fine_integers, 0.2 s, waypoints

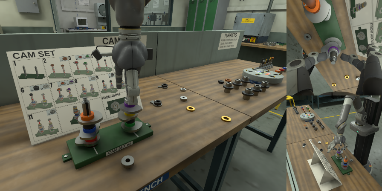R 563 231 140, 1 -1 -100, 85 -53 1, 37, tips 0 -32 159, 30 105 172, 0 28 160, -30 103 172. Camera 206 516 362, 65 -63 -43, -68 -73 3
56270,23144,14046,27407,15134,134,3710,0,-3210,15851,3034,10530,17182,0,2830,16027,-3034,10307,17209

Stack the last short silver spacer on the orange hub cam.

55948,16306,14340,27454,14986,147,4399,0,-3566,15865,3034,12368,15786,0,3231,16018,-3034,12260,15827
